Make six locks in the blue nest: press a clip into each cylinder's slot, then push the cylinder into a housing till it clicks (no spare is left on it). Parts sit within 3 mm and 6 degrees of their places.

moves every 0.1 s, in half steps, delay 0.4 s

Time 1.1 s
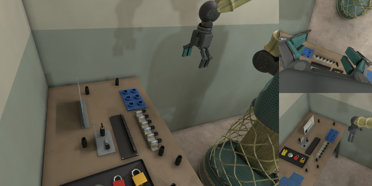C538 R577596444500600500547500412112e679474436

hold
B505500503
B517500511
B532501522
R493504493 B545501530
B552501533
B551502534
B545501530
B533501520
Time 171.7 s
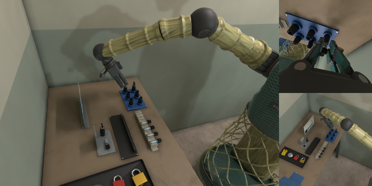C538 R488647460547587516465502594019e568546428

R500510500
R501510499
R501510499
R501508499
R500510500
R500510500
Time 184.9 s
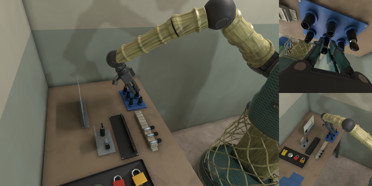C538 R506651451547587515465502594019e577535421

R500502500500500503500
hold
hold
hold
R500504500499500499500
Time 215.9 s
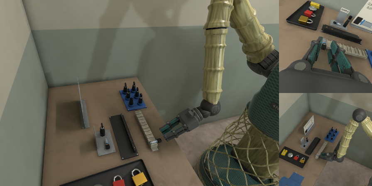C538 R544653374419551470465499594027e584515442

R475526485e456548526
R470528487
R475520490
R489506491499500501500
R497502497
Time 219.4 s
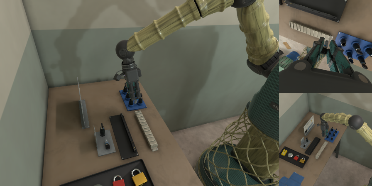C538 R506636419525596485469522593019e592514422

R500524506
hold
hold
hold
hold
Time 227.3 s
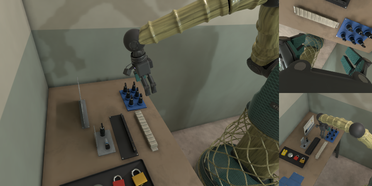C538 R518617413529595507464505593112e609509405

hold
hold
hold
hold
hold
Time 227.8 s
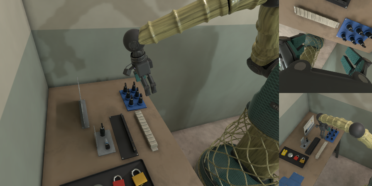C538 R518617412530595506464505593112e609509405

hold
hold
hold
hold
hold
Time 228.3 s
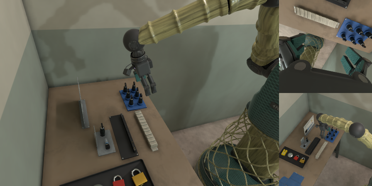C538 R518617413530595506464505593112e609509405

hold
hold
hold
hold
hold
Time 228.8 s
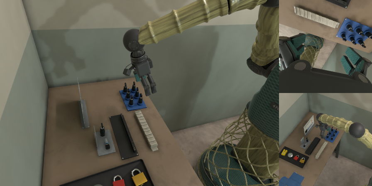C538 R518617413530595506464505593112e609509405

done
